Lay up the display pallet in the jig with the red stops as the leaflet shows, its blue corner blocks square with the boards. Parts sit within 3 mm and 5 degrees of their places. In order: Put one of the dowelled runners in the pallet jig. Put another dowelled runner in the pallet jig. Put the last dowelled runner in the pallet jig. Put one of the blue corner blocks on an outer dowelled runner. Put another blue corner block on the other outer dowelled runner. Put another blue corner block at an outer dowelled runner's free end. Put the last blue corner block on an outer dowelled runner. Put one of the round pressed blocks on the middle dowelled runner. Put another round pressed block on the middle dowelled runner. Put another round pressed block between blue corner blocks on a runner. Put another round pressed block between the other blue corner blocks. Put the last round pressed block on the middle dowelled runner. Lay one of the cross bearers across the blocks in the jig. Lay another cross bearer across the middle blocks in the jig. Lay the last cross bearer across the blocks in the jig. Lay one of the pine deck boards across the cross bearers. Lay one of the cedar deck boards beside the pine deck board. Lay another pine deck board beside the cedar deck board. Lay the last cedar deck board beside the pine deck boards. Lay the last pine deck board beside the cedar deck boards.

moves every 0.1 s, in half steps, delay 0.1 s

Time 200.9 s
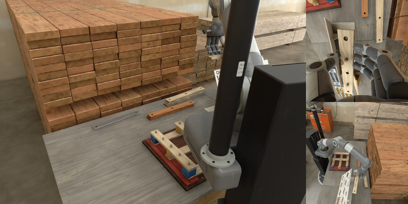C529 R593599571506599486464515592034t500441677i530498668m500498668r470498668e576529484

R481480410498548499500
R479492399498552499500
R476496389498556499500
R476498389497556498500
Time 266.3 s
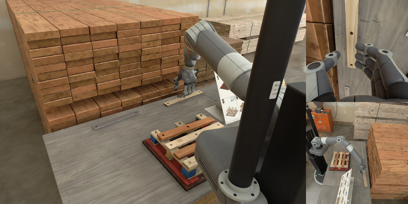C529 R546662564488598516558520421042t500439676i530504673m500504673r470504674e545552464

hold
hold
Rt500492500i500494496m500494496r500494496
hold
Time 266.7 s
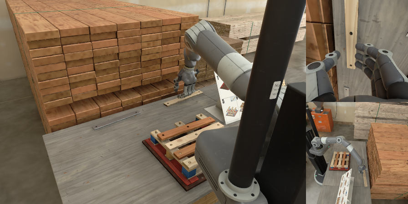C529 R546663564488598516558520421042t500439676i530504673m500504673r470504674e545553464

Rt500492500
Rt500493500i500496497m500496497r500496497
Ri500497497m500497497r500497497
Rm500498498
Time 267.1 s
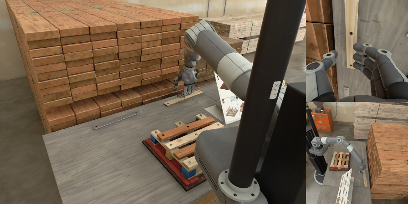C529 R546663564488598516558520421044t500430676i530498669m500498669r470498669e545553464

Rt500498500
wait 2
R497522498498500499500
R495544497
R497554498
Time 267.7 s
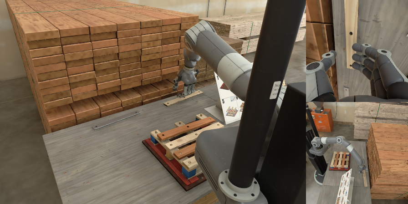C529 R546663564488598516558520421045t500428676i530496667m500496667r470496667e545554465

R501550498
R501538498
R498526499
R499512502
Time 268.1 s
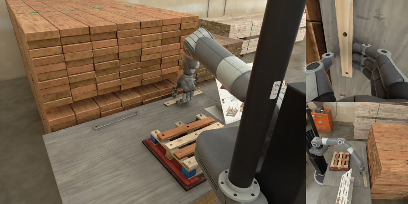C529 R545675564489598515558519421045t500428676i530496667m500496667r470496667e545561466

R500504500
hold
hold
Rt500513501
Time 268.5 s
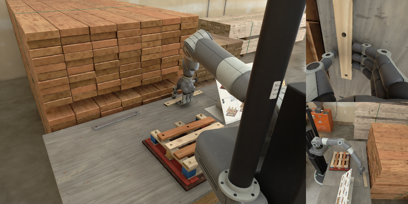C529 R545677564488598516558519421045t500428676i530496667m500496667r470496667e545562467

Rt500519502
Rt500519501
Rt500519500
Rt500519500r500498499
